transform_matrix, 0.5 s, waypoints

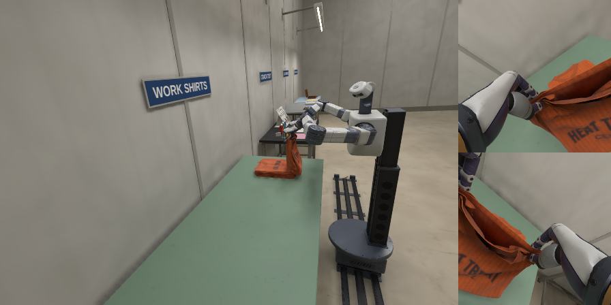R 538 -101 303, 20 2 -98, 97 10 20, 1, tips 12 35 125, 21 50 125, 8 53 127, -13 47 122, -27 49 109. L 550 105 304, 20 1 -98, -98 -4 -20, 1, tips 19 -32 124, 21 -50 125, 3 -47 125, -13 -47 122, -28 -49 109. Base. Camera 299 1648 795, 41 -85 -33, -91 -40 -11
right matrix: -0.104 0.974 0.199 0.538 0.995 0.102 0.019 -0.101 -0.001 0.200 -0.980 0.303; gripper: 0.001; thumb: 0.012 0.035 0.125; index: 0.021 0.050 0.125; middle: 0.008 0.053 0.127; ring: -0.013 0.047 0.122; little: -0.027 0.049 0.109
left matrix: 0.043 -0.979 0.199 0.550 -0.999 -0.042 0.014 0.105 -0.005 -0.199 -0.980 0.304; gripper: 0.001; thumb: 0.019 -0.032 0.124; index: 0.021 -0.050 0.125; middle: 0.003 -0.047 0.125; ring: -0.013 -0.047 0.122; little: -0.028 -0.049 0.109
base: 0.000 0.000 0.000

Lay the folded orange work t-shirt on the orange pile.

right matrix: -0.113 0.966 -0.232 0.698 0.994 0.109 -0.028 -0.102 -0.002 -0.234 -0.972 0.195; gripper: 0.000; thumb: 0.020 0.071 0.108; index: 0.019 0.030 0.116; middle: 0.005 0.040 0.120; ring: -0.013 0.048 0.122
left matrix: 0.042 -0.970 -0.238 0.720 -0.999 -0.041 -0.008 0.104 -0.002 0.238 -0.971 0.195; gripper: 0.000; thumb: 0.019 -0.062 0.111; index: 0.019 -0.030 0.116; middle: 0.005 -0.037 0.120
